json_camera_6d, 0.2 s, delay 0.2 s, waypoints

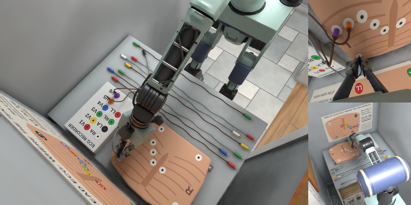R -114 177 745, -39 68 62, 65 68 -34, 11. Base. Camera 828, -5 -39 -92
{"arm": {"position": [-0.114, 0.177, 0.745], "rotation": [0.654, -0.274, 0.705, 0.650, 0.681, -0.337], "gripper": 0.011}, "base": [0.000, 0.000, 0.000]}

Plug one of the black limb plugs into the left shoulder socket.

{"arm": {"position": [-0.111, 0.182, 0.757], "rotation": [0.666, -0.271, 0.695, 0.642, 0.683, -0.348], "gripper": 0.005}, "base": [-0.001, 0.000, 0.000]}
